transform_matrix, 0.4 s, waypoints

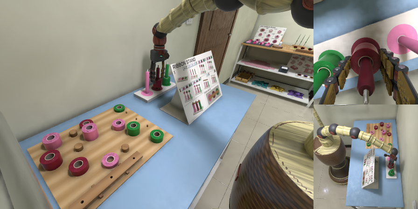R 764 -327 871, -1 0 -100, 39 92 0, 55. Base. Camera 288 416 1262, 44 -70 -55, -83 -56 5
matrix: -0.920 0.392 -0.006 0.764 0.392 0.920 0.004 -0.327 0.007 0.001 -1.000 0.871; gripper: 0.055
base: 0.000 0.000 0.000

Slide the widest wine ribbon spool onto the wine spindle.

matrix: -0.924 0.383 -0.006 0.764 0.383 0.924 0.000 -0.328 0.006 -0.002 -1.000 0.854; gripper: 0.046
base: 0.000 0.001 0.000
